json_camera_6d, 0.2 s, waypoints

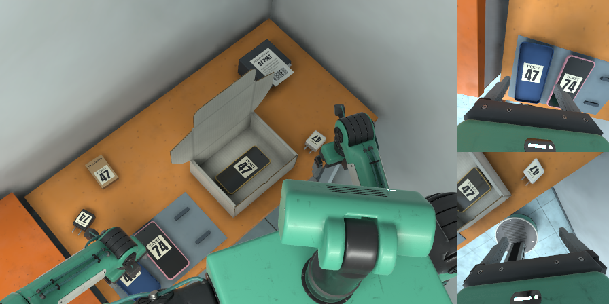R 285 36 1604, -4 42 91, 94 -29 17, 110. L -257 302 1568, -3 42 91, 68 -65 32, 95. Base. Camera 1629, 4 -41 -91
{"right": {"position": [0.285, 0.036, 1.604], "rotation": [-0.338, -0.861, 0.381, 0.941, -0.293, 0.172], "gripper": 0.110}, "left": {"position": [-0.257, 0.302, 1.568], "rotation": [-0.728, -0.633, 0.264, 0.685, -0.653, 0.324], "gripper": 0.095}, "base": [0.000, 0.000, 0.000]}

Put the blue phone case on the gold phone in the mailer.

{"right": {"position": [0.285, 0.036, 1.604], "rotation": [-0.338, -0.861, 0.380, 0.941, -0.293, 0.173], "gripper": 0.110}, "left": {"position": [-0.259, 0.311, 1.586], "rotation": [-0.722, -0.639, 0.264, 0.691, -0.651, 0.315], "gripper": 0.095}, "base": [0.000, 0.000, 0.000]}
